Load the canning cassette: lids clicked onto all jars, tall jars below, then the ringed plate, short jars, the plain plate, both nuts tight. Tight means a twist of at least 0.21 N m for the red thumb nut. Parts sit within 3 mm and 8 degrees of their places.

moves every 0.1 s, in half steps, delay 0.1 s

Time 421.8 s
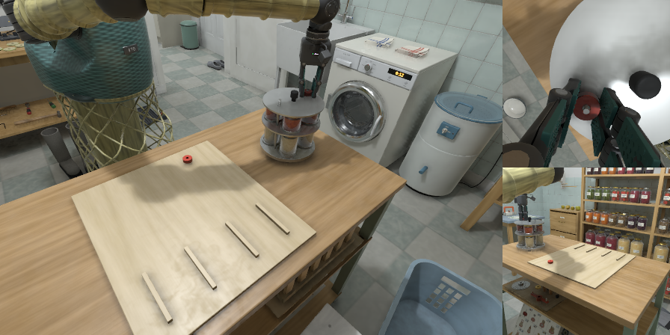C541 R548594454501600500404500528025e434525418

R497500500500604503500
R497500500502604501500
R497500500502604501500
R497500500500604500500e498470514
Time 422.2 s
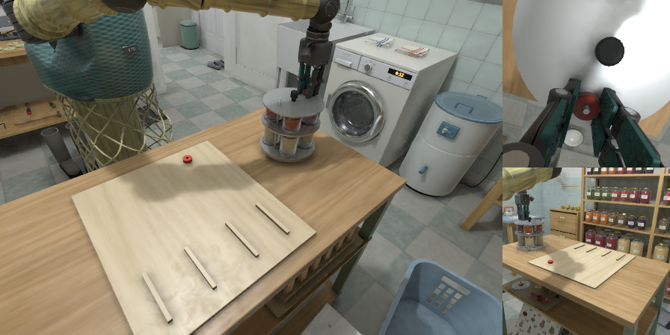C541 R548594454500600500451500587025e433521420

R497500500499604502500
R497500500500604503500
R497500500502604501500
R497500500500604500500
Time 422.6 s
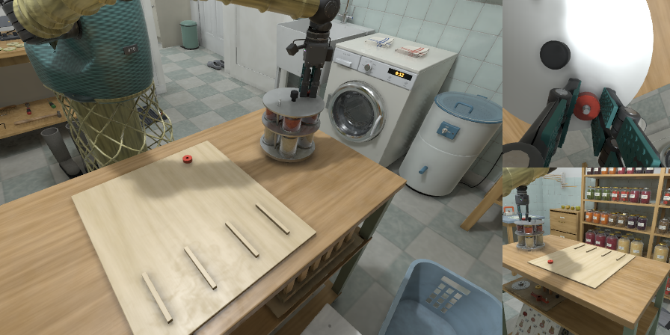C541 R548594454500600500526500597025e433515424

R497500500500604500500
R497502500499604502500
R497502500500604503500
R497502500502604501500
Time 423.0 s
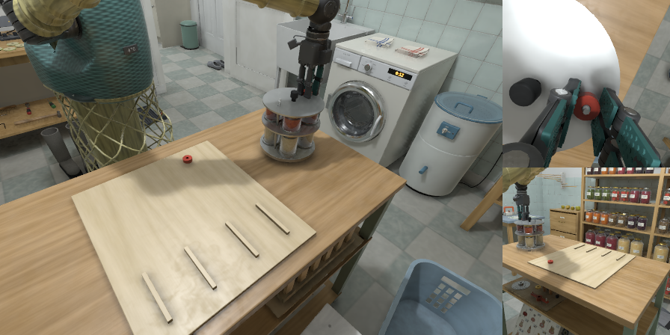C541 R548594454500600500586500551025e434510427

R497502500500604500500
R496502499499604502500
R497502500500604503500
R497502500500602503500e501470533
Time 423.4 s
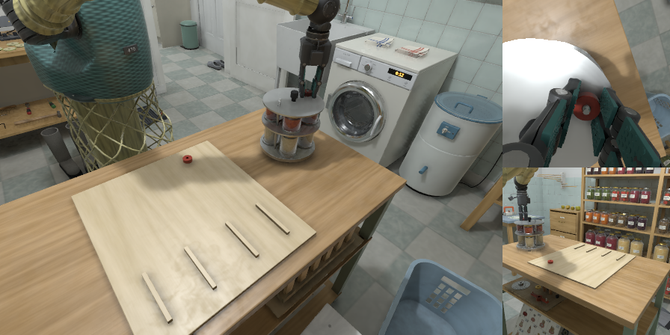C541 R548594454501600500597500476025e434505432

R497502500499588502500
R497502500499568502500
R496502499499538502500
R496502499500514503500
